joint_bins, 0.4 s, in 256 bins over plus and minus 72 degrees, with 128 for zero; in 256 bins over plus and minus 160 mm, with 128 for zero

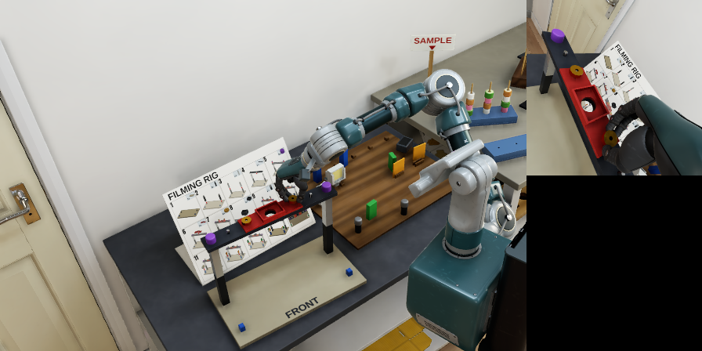R joints 136 26 -110 106 96 -64 65, 508 36 1055, 0 0 -100, 97 25 0, 18, tips 15 30 124, 24 63 125, 7 62 125, -10 43 56, -22 42 51. Torso joints 559. Base. Camera -286 852 2085, 57 -52 -64, -73 -67 -11

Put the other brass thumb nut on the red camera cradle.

136 99 117 109 146 92 196 7 128 129 128 128 128 128 128 127 128 128 128 128 128 128 128 128 128 128 128
